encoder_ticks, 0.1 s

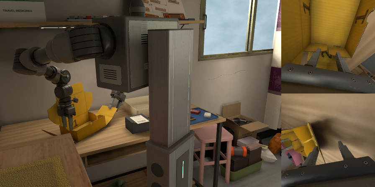R joints 58 46 -84 78 -53 14 116, 513 -270 77, -1 57 -82, 1 -82 -57, 61. L joints 79 11 -114 85 -63 -8 75, 495 104 79, 0 0 -100, -100 -1 0, 47. Torso joints 821. Base. Camera -579 758 593, 61 -74 -27, -78 -63 -3
2713,2574,1093,2935,1446,2213,3371,61,2947,2171,752,3016,1329,1952,2902,47,821,0,0,2048

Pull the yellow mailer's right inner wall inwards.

2703,2552,1095,2927,1454,2198,3377,59,2938,2171,746,3009,1336,1948,2896,48,820,0,0,2048
